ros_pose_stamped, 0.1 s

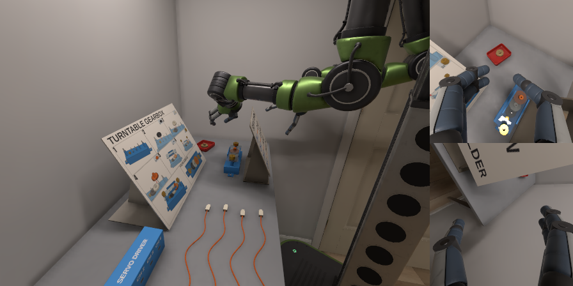R 357 -146 172, 68 19 -71, 68 18 71, 126, tips 0 -75 146, 12 74 147, -12 74 147. L 502 120 198, 64 -31 -70, -49 -87 -7, 40, tips 0 29 145, 12 -28 147, -12 -28 147. Base. Camera -22 749 443, 61 -69 -39, -75 -66 1
right_pose: {position: {x: 0.3567, y: -0.1461, z: 0.1718}, orientation: {x: 0.563, y: 0.733, z: 0.304, w: 0.231}}
right_gripper: {position: 0.1261}
right_thumb: {thumb_x: 0.0000, thumb_y: -0.0749, thumb_z: 0.1456}
right_index: {index_x: 0.0115, index_y: 0.0736, index_z: 0.1467}
right_middle: {middle_x: -0.0115, middle_y: 0.0737, middle_z: 0.1467}
left_pose: {position: {x: 0.5016, y: 0.1201, z: 0.1985}, orientation: {x: 0.889, y: -0.245, z: 0.381, w: 0.068}}
left_gripper: {position: 0.0401}
left_thumb: {thumb_x: 0.0000, thumb_y: 0.0290, thumb_z: 0.1453}
left_index: {index_x: 0.0115, index_y: -0.0282, index_z: 0.1466}
left_middle: {middle_x: -0.0115, middle_y: -0.0280, middle_z: 0.1468}
base: {forward: 0.0000, left: 0.0000, turn_left: 0.000}

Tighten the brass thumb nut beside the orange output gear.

finished: true
